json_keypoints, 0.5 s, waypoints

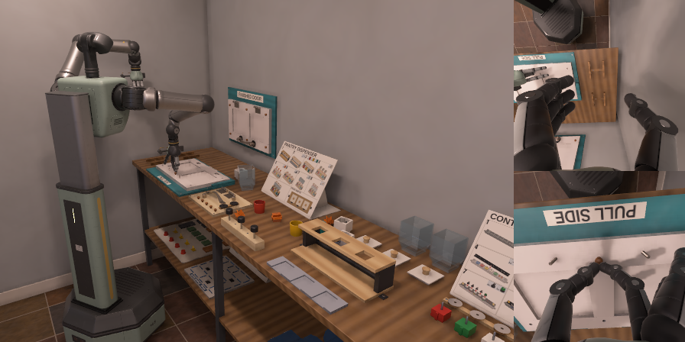R 400 -192 888, 0 1 -100, 52 85 0, 0, tips 0 -8 146, 23 103 129, 0 7 147, -23 100 132. L 577 191 1278, -1 0 -100, 63 77 -1, 76, tips 0 48 145, 23 -46 147, 0 -46 146, -23 -46 147. Base. Camera -1395 -1560 1619, 86 40 -32, 42 -91 0
{"right": {"points": [400.7, -193.0, 1007.9, 395.1, -200.8, 887.9, 405.6, -183.7, 888.0], "thumb": [0.0, -8.2, 145.5], "index": [23.0, 102.6, 129.1], "middle": [0.0, 6.7, 147.3], "ring": [-23.0, 99.5, 131.9]}, "left": {"points": [579.1, 191.4, 1398.2, 607.9, 228.3, 1277.7, 547.1, 154.0, 1278.7], "thumb": [0.0, 48.0, 144.5], "index": [23.0, -45.8, 146.7], "middle": [0.0, -45.7, 146.3], "ring": [-23.0, -45.9, 146.9]}, "base": [0.0, 0.0, 0.000]}

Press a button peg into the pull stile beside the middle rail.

{"right": {"points": [399.8, -191.2, 989.9, 394.1, -199.2, 869.9, 404.9, -181.7, 870.0], "thumb": [0.0, -1.0, 141.1], "index": [23.0, 91.7, 138.3], "middle": [0.0, -5.4, 141.5], "ring": [-23.0, 87.1, 141.0]}, "left": {"points": [578.7, 191.9, 1398.2, 607.7, 228.9, 1277.7, 547.1, 153.8, 1278.7], "thumb": [0.0, 48.1, 144.4], "index": [23.0, -46.2, 146.7], "middle": [0.0, -46.1, 146.3], "ring": [-23.0, -46.2, 146.9]}, "base": [-0.3, -0.4, 0.000]}
